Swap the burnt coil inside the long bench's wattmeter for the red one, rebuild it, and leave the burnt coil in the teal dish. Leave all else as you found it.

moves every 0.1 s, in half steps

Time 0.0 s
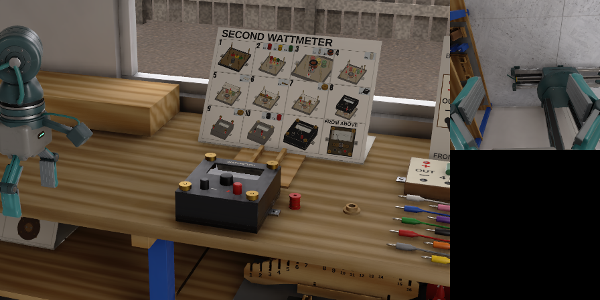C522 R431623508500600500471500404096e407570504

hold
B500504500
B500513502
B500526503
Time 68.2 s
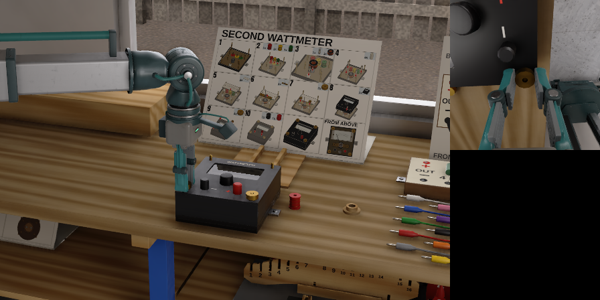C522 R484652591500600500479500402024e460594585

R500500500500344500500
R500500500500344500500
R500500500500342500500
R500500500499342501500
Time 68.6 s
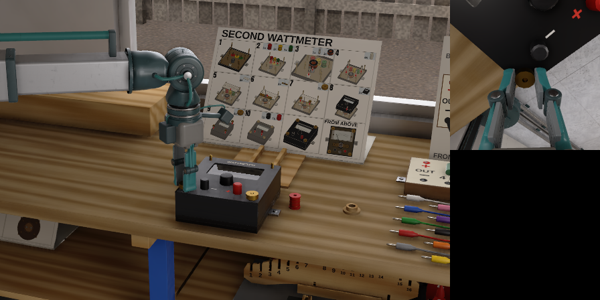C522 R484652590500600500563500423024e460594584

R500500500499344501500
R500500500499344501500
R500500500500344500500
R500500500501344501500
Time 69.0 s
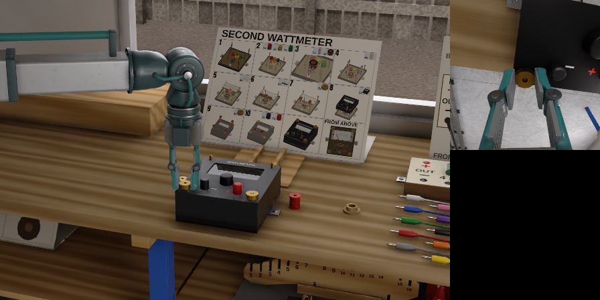C522 R485651590500600500600500501024e460594585

R499500501501344501500
R499500501499344501500
R499502501499342501500
R499502501499342501500
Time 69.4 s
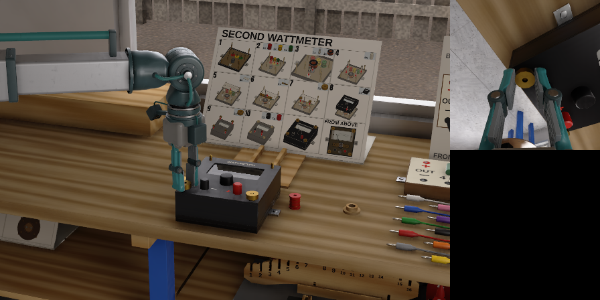C522 R485651590501600500561500579024e460594585

R499502501499350501510
R499502501499390501505
R497502500499434501500
hold
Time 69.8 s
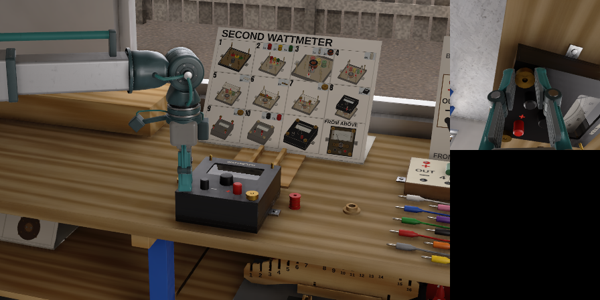C522 R485651591501600500500500600024e460594585

hold
hold
hold
hold
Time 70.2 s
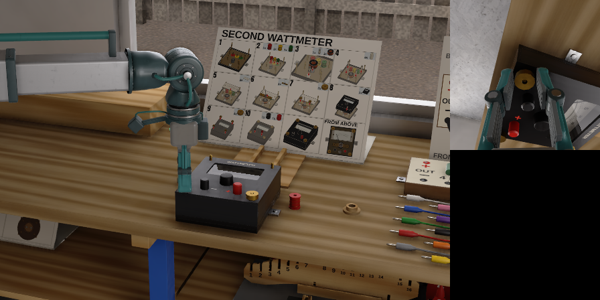C522 R484652591500600499493501600029e460594585

hold
hold
R501500499500550500500
R501500499500600500500
R500500500501640499500
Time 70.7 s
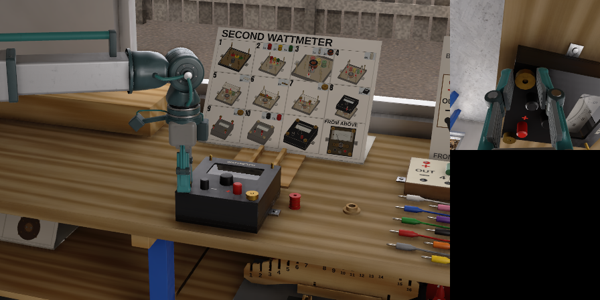C522 R484652590500600499515501599029e460594585

R500500500501652499500
R500500500500654500500
R500500500500656500500
R501500501500656500500
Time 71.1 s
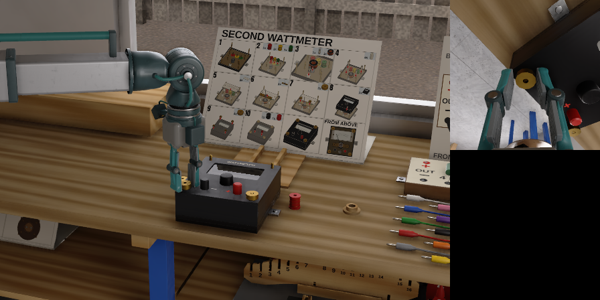C522 R484652590500600500585500552029e460594584

R500500500500656500500
R500500500500656500500
R500500500500656500500
R500500500500656500500
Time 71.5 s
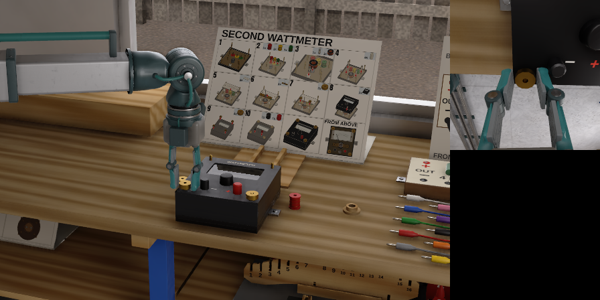C522 R484652590500600500597500477029e460594584

R500500500500656500500
R500500500500656500500
R500500500500658500500
R500500500500658500500
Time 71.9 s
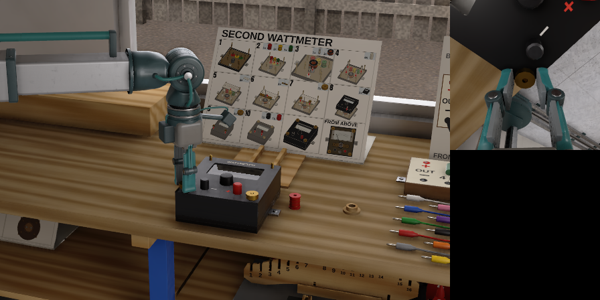C522 R484652591500600500532500405029e460594584

R500500500500656500500
R500500500500656500500
R500500500500656500500
R500500500500656500500
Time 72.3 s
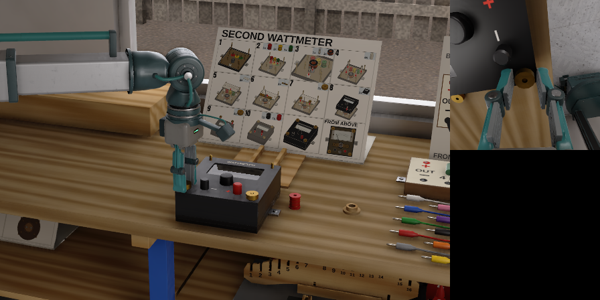C522 R484652591500600500446500416029e460594585

R500500500500648500484
R500500500500610500500
R500500500500558500500
R500500500500478500500
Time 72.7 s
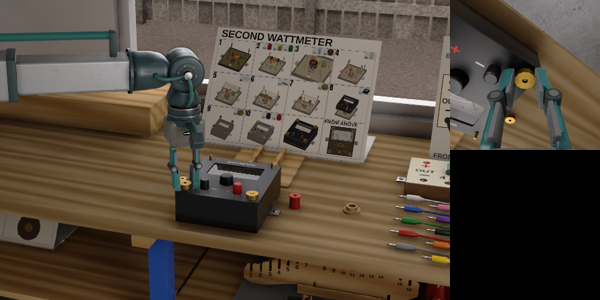C522 R484652591500600500405500469024e460594585

R500500500500412500500
R500500500500368500500
R500500500500350500500
R500500500500346500500
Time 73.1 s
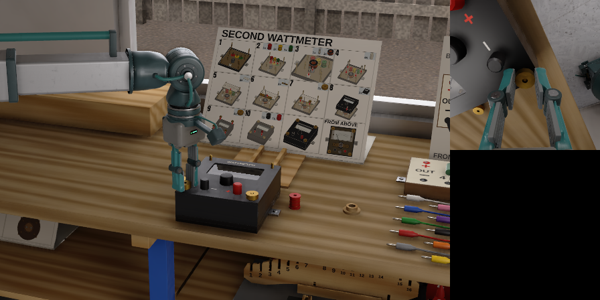C522 R484652591500600500439500421023e460594585

R500500500500344500500
R500500500500344500500
R500500500500342500500
R500500500500342500500
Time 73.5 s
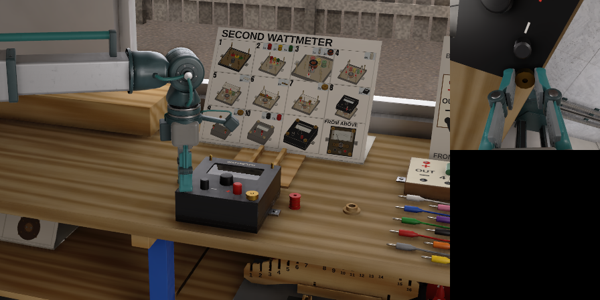C522 R484652591500600500512500401023e460594585

R500500500500344500500
R500500500500344500500
R500500500500344500500
R500500500500344500500
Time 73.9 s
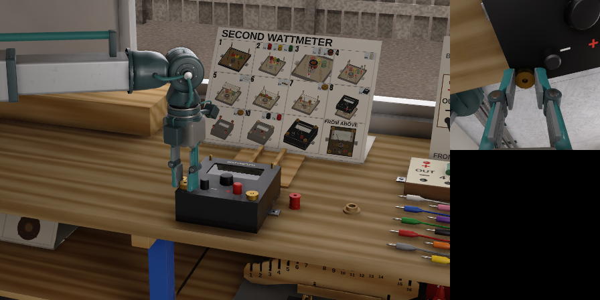C522 R484652590500600500591500458023e460594585

R500500500500344500500
R500500500499344501500
R500500500499342501500
R500500500499342501500
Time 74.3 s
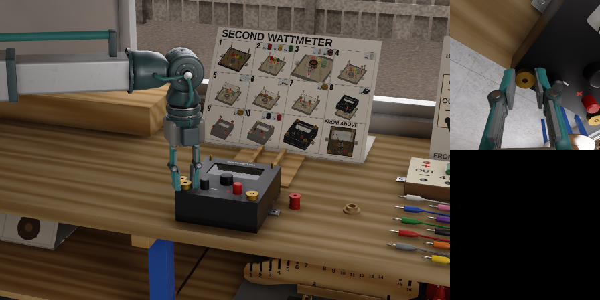C522 R485652590500600500594500534023e460594585

R500500500501342501500
R500500500501344501500
R500500500500352500500
R500496500500390500500
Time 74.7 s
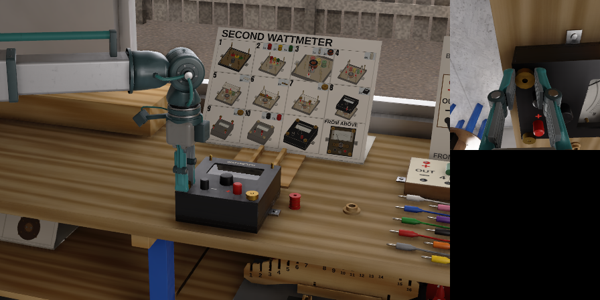C522 R485651590500600500522500598023e460594584

R500492500500434500500
hold
hold
R500498500500498500500
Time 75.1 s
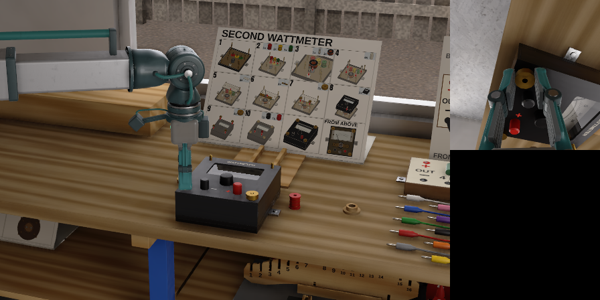C522 R484651590500600500493500600023e460593584

hold
hold
R500484500500540500500
R499470501500580500500
R489462503500612500500
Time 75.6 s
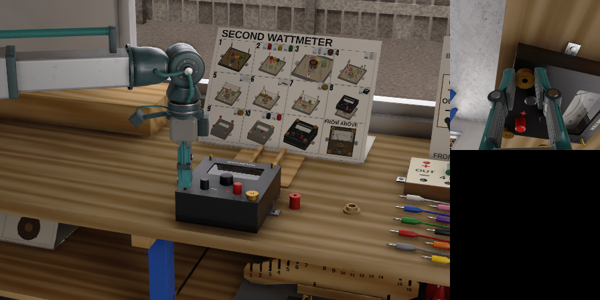C522 R485649591500600500510500599023e460591584

R476468507500622500500
R459486512500624500500
R447506517500624500500
R440528519500624500500
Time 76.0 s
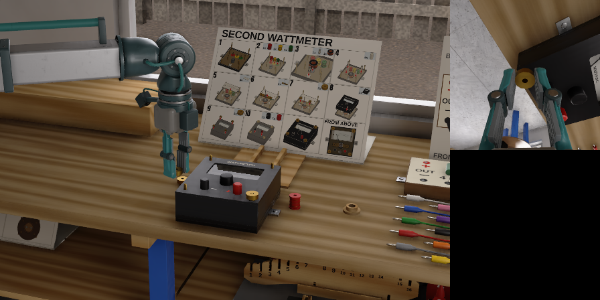C522 R480645592500600500566500575023e455588586

R442548520500624500500
R453566515500624500500
R466574511500624500500
R477574505500626500500
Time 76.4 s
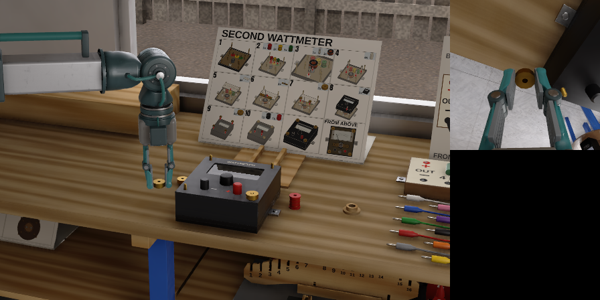C522 R471655595500600500600500505023e447597588

R486568503500626500500
R493556501500626500500
R496546501500618500500
R499538501500584500500
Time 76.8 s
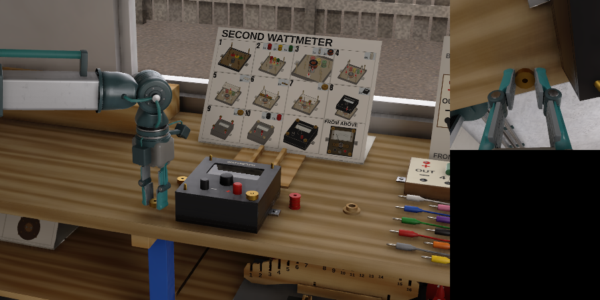C522 R469665595500600500579500438023e445606588

R499530501500546500510
R500518500
hold
hold
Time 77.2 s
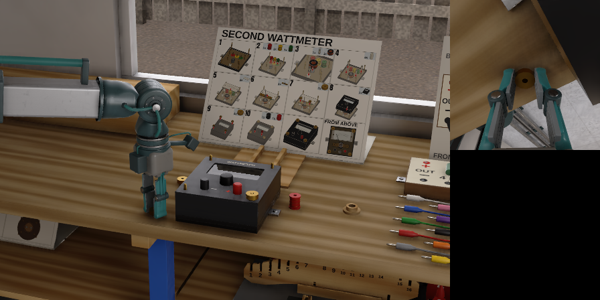C522 R469669595500600500565500424023e445609588

hold
R500502500500500500500
hold
hold
hold
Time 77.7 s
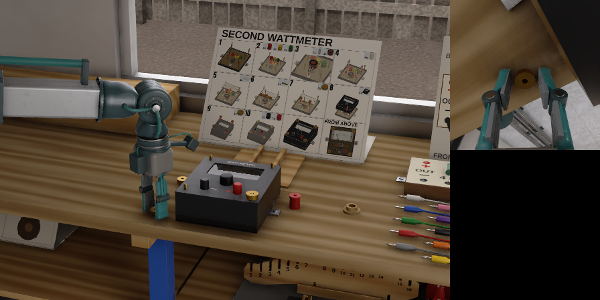C522 R469669595500600500565500424033e445609588

R501480499500542500500
R503460500500586500500
R509432497500620500500
R516414496500630500496
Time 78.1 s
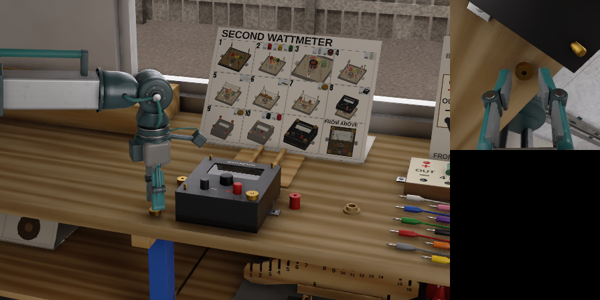C522 R469662595500600500524500403033e445605588

R531400489500634500500
R550398485500634500500
R573408477500634500500
R591424471500634500500
